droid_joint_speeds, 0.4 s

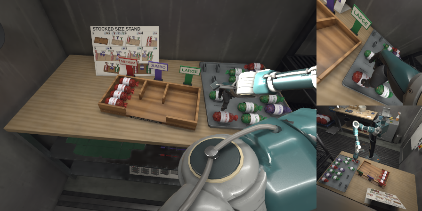R joints 59 133 -106 113 41 -25 82, 139 -639 948, 0 -1 -100, 50 -87 1, 40, tips 15 9 125, 15 85 126, 6 44 74, -10 40 66, -22 39 60. Torso joints 753. Base. Head -55 48. Camera 94 -71 1473, 38 -55 -75, -82 -57 0

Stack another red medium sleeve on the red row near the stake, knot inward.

[0.17, 0.02, -0.32, -0.15, -0.18, 0.18, -0.01, 0.58, 0.000, 0.000, 0.000, 0.000, 0.000, 0.000, 0.000, 0.000, 0.000, 0.000, 0.000, 0.000, 0.000, 0.000, 0.000, 0.000, 0.000, 0.000, 0.000, 0.00, 0.00]
